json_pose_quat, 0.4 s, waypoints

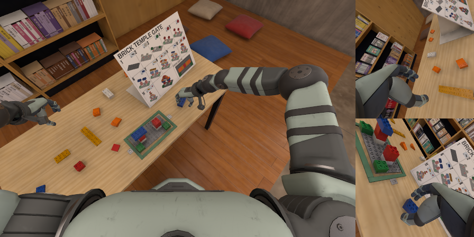R 542 -34 781, -1 0 -100, 40 92 0, 44, tips 13 11 104, 20 67 105, 5 68 105, -8 34 55. L 382 444 938, 0 0 -100, -98 -18 0, 44, tips 12 -11 104, 20 -67 105, 6 -68 105, -8 -34 55. Base. Head 0 62. Camera 116 1 1423, 47 0 -88, 0 -100 0
{"right": {"position": [0.542, -0.034, 0.781], "rotation": [0.004, -0.202, -0.979, 0.000], "gripper": 0.044, "thumb": [0.013, 0.011, 0.104], "index": [0.020, 0.067, 0.105], "middle": [0.005, 0.068, 0.105], "ring": [-0.008, 0.034, 0.055]}, "left": {"position": [0.382, 0.444, 0.938], "rotation": [0.000, 0.770, -0.638, -0.003], "gripper": 0.044, "thumb": [0.012, -0.011, 0.104], "index": [0.020, -0.067, 0.105], "middle": [0.006, -0.068, 0.105], "ring": [-0.008, -0.034, 0.055]}, "base": [0.000, 0.000, 0.000], "head": [-0.001, 1.082]}

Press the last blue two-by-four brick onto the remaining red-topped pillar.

{"right": {"rotation": [0.002, -0.205, -0.979, -0.002], "index": [0.020, 0.068, 0.105], "middle": [0.006, 0.068, 0.105]}, "left": {"position": [0.383, 0.445, 0.938], "gripper": 0.045}, "base": [0.042, 0.014, -0.004]}
